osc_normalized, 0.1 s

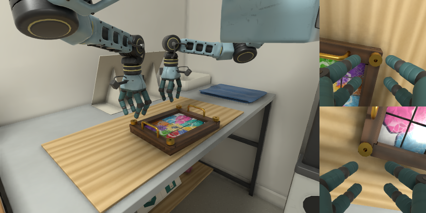R 438 -115 91, 0 0 -100, -20 98 0, 36, tips 19 -28 131, 19 25 131, -19 25 131, -19 -25 131. L 420 102 90, 0 0 -100, 99 10 0, 34, tips 18 25 131, 19 -25 131, -19 -25 131, -19 25 131. Base. Camera -76 490 332, 65 -68 -34, -72 -69 -1

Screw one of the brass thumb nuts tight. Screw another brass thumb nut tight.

[0.000, 0.000, 0.000, 0.000, 0.000, 0.000, 0.39, 0.000, 0.000, 0.000, 0.000, 0.000, 0.000, 0.000, 0.000, 0.000, 0.000, 0.000, 0.000, 0.000, 0.000, 0.000, 0.000, 0.000, 0.000, 0.39, 0.000, 0.000, 0.000, 0.000, 0.000, 0.000, 0.000, 0.000, 0.000, 0.000, 0.000, 0.000, 0.000, 0.000, 0.000]
